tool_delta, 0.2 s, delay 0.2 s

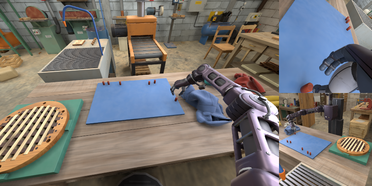R 243 456 457, -1 100 0, -96 -1 26, 27, tips 13 20 104, 20 59 105, 5 59 105, -9 34 55, -18 33 50. Base. Camera 536, 0 70 71, 100 0 0

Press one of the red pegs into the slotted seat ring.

R495492509501499500500t500500500i500500500m500500500r500500500l500500500 B500500500
